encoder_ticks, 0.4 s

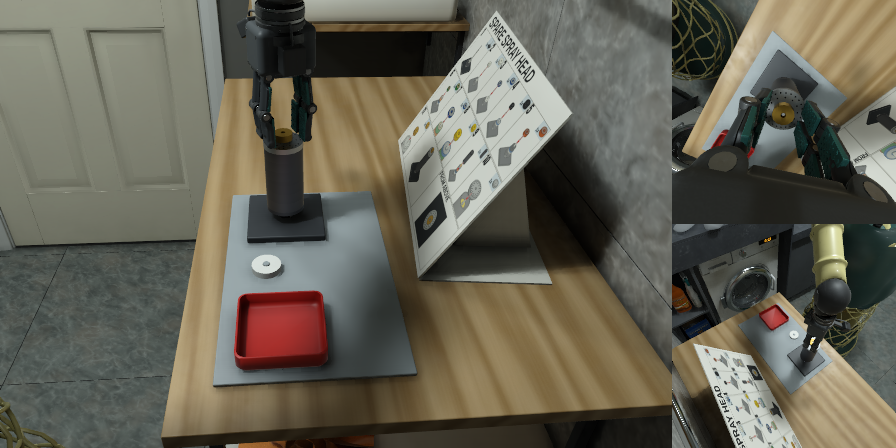R joints 145 -7 51 87 -24 -67 126, 642 243 172, 0 1 -100, 93 36 0, 42. Torso joints 424. Camera 644 -502 540, 8 80 -59, 100 -9 2
3698,1972,2626,3034,1773,1286,3483,42,424

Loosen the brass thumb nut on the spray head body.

3698,1971,2625,3034,1773,1289,3483,42,424
